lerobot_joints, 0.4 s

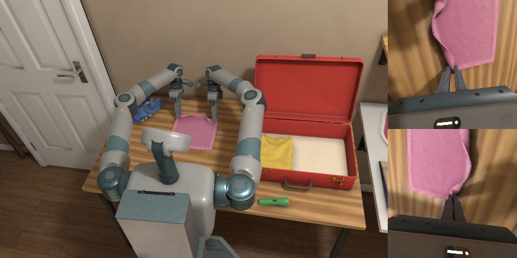R joints 97 9 -106 54 117 -94 -44, 689 -65 795, -30 2 -95, 95 -7 -31, 3. L joints 93 14 -96 52 106 -102 -55, 705 140 796, -31 2 -95, -95 6 31, 13. Torso joints 523. Base. Camera -574 -287 2050, 67 18 -72, 15 -98 -11
{"right_j1.pos": 97.2, "right_j2.pos": 9.0, "right_j3.pos": -106.1, "right_j4.pos": 54.0, "right_j5.pos": 117.5, "right_j6.pos": -94.2, "right_j7.pos": -43.5, "right_grip.pos": 3, "left_j1.pos": 93.0, "left_j2.pos": 14.4, "left_j3.pos": -96.0, "left_j4.pos": 52.4, "left_j5.pos": 105.6, "left_j6.pos": -102.2, "left_j7.pos": -55.3, "left_grip.pos": 10, "t1.pos": 523.2, "forward.pos": 0.0, "left.pos": 0.0, "turn_left.pos": 0.0}

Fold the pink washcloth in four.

{"right_j1.pos": 97.1, "right_j2.pos": 8.9, "right_j3.pos": -106.1, "right_j4.pos": 53.6, "right_j5.pos": 117.5, "right_j6.pos": -94.4, "right_j7.pos": -43.7, "right_grip.pos": 14, "left_j1.pos": 93.0, "left_j2.pos": 14.3, "left_j3.pos": -96.0, "left_j4.pos": 52.1, "left_j5.pos": 105.6, "left_j6.pos": -102.2, "left_j7.pos": -55.5, "left_grip.pos": 8, "t1.pos": 523.2, "forward.pos": 0.0, "left.pos": -0.1, "turn_left.pos": 0.0}
